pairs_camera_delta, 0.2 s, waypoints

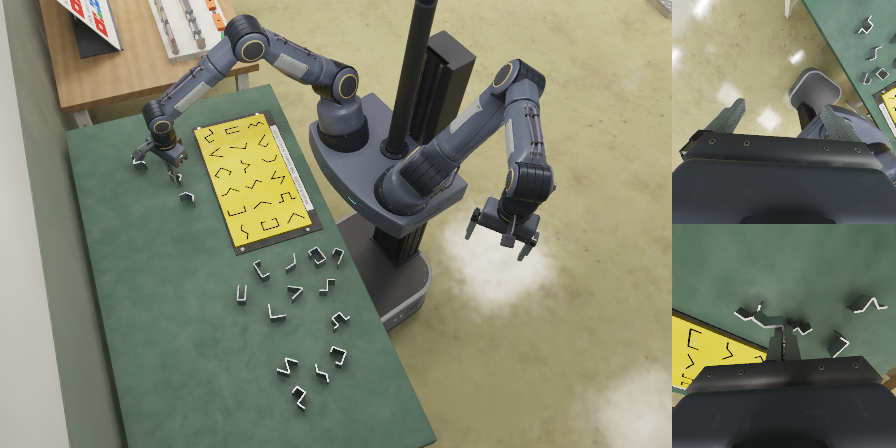R -480 -158 1699, -6 54 84, -82 -51 27, 2. L 350 45 1271, -6 55 84, -90 -38 19, 110. Base. Camera 1457, 6 -54 -84

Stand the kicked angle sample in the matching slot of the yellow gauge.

R: position x=+23 y=+1 z=+1 rotation rx=-0.3 ry=+5.4 rz=+7.8 grip=-2 | L: position x=+0 y=+0 z=+0 | base forward=+0 left=+0 turn_left=+0.0
